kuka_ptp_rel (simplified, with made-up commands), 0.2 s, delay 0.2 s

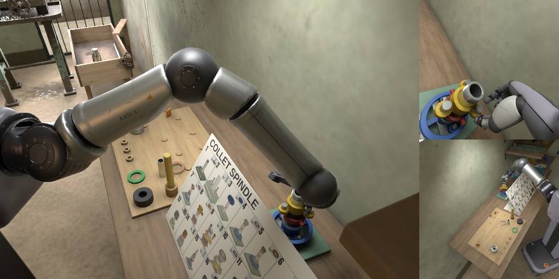R joints 148 51 -77 81 83 -50 -101, 221 -663 156, 8 7 -99, 81 -58 3, 17, tips 12 18 105, 13 59 105, 6 37 58, -8 35 51. Torso joints 845. Base. Camera -279 -522 730, 76 17 -62, 21 -98 -1

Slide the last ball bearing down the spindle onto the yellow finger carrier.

PTP_REL {A1 0.61, A2 -1.47, A3 0.63, A4 -0.53, A5 -4.26, A6 -5.87, A7 0.09}
GRIP(49.3)
SET_thumb({thumb_x 0.0, thumb_y 2.6, thumb_z 0.2})
SET_ring({ring_x 0.0, ring_y -0.1, ring_z 1.6})
